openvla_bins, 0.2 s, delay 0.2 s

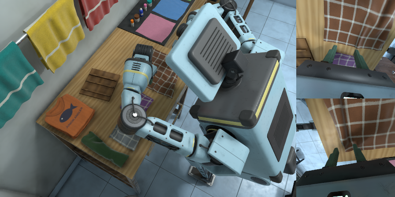R 183 -211 1223, 2 48 88, -91 -35 21, 45. L -15 -98 1129, 2 47 88, 86 45 -26, 54. Base. Camera 1811, -2 -48 -88

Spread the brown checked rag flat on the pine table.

128 130 132 128 129 129 83 128 128 128 128 128 128 124 128 128 128
